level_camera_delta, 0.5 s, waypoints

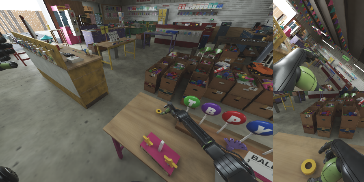R 234 642 527, -53 77 35, 56 1 83, 49, tips 15 3 124, 16 90 125, 6 43 74, -10 40 66, -22 39 59. L -341 76 251, 72 -4 70, 68 28 -68, 96, tips 15 12 123, 21 -106 124, 4 -106 125, -13 -107 122, -28 -104 102. Base. Camera 698, 0 63 78, 100 0 0

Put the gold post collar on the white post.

R479534517499500500499t500500500i500500500m500500500r500500500l500500500 L500500500500500500500 B500500500
